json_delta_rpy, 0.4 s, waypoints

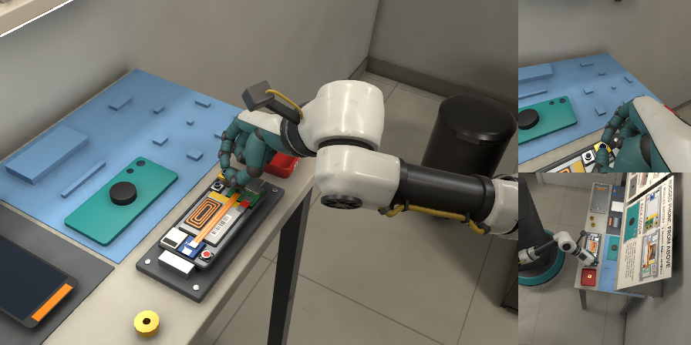R 465 -405 34, 47 22 -86, 42 -91 0, 2, tips 18 33 107, 19 55 109, 7 44 67, -10 42 60, -21 40 54. Base. Camera 352 128 548, 9 -72 -68, -98 -17 5

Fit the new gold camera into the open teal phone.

{"arm": {"position": {"x": -0.4, "y": -0.4, "z": -6.6}, "rotation": {"roll": 0.1, "pitch": 0.0, "yaw": -1.6}, "grip": 0.00, "thumb": {"thumb_x": -0.4, "thumb_y": 1.1, "thumb_z": -1.0}, "index": {"index_x": 0.4, "index_y": -3.0, "index_z": -1.8}, "middle": {"middle_x": -0.5, "middle_y": 0.0, "middle_z": -0.6}, "ring": {"ring_x": -0.4, "ring_y": 0.1, "ring_z": -0.3}, "little": {"little_x": 0.7, "little_y": 0.0, "little_z": 0.1}}, "base": {"forward": 0.1, "left": 0.0, "turn_left": 0.0}}
